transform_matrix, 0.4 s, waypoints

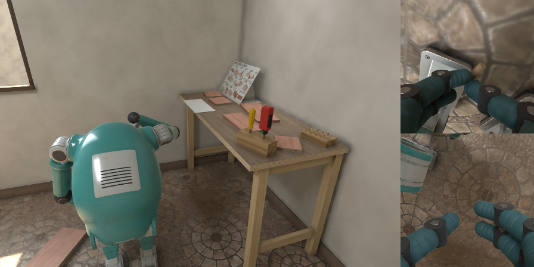R 345 -101 569, -12 6 -99, 92 39 -9, 14, tips 0 -16 145, 12 15 146, -12 15 147. L 163 66 108, -41 8 -91, 31 -93 -22, 0, tips 0 6 142, 12 -4 144, -12 -18 147. Base. Camera -1079 -56 1325, 87 -29 -41, -31 -95 1
right matrix: -0.379 0.918 -0.121 0.345 0.920 0.387 0.059 -0.101 0.102 -0.089 -0.991 0.569; gripper: 0.014; thumb: 0.000 -0.016 0.145; index: 0.012 0.015 0.146; middle: -0.012 0.015 0.147
left matrix: 0.859 0.310 -0.407 0.163 0.370 -0.926 0.076 0.066 -0.353 -0.215 -0.910 0.108; gripper: 0.000; thumb: 0.000 0.006 0.142; index: 0.012 -0.004 0.144; middle: -0.012 -0.018 0.147
base: 0.000 0.000 0.000

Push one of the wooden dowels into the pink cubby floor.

right gripper: 0.015; index: 0.012 0.015 0.147
left matrix: 0.859 0.310 -0.407 0.163 0.370 -0.926 0.076 0.065 -0.353 -0.215 -0.910 0.116; thumb: 0.000 0.004 0.141; index: 0.012 -0.001 0.142
